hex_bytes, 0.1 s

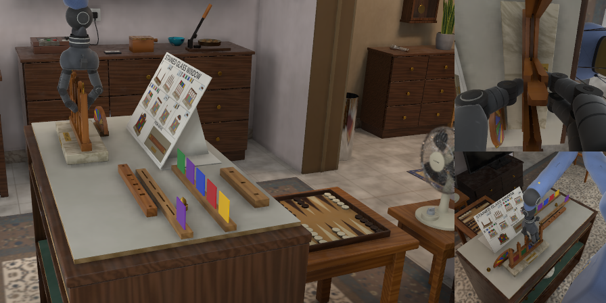R -433 454 1648, -4 100 -1, -94 -4 -33, 12, tips 0 -17 176, 15 16 178, -15 17 178. Base. Camera 610, 1 34 94, 100 -4 0

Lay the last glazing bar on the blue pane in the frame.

800800800800800800EFE8007CD80D80081A80D80081A80D800800800
